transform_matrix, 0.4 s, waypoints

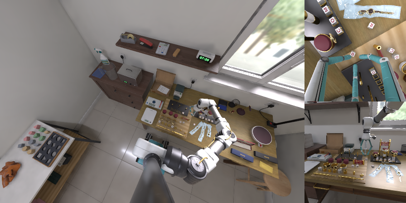R 593 -276 71, 0 1 -100, -51 86 1, 31, tips 0 -22 199, 19 11 199, -19 11 199. Base. Camera 34 14 1256, 39 17 -91, 38 -92 -1
matrix: -0.862 -0.506 -0.004 0.593 -0.506 0.862 0.010 -0.276 -0.002 0.010 -1.000 0.071; gripper: 0.031; thumb: 0.000 -0.022 0.199; index: 0.019 0.011 0.199; middle: -0.019 0.011 0.199
base: 0.000 0.000 0.000

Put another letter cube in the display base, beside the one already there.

matrix: -0.828 -0.560 -0.001 0.597 -0.560 0.828 0.001 -0.290 0.001 0.001 -1.000 0.048; middle: -0.018 0.011 0.199
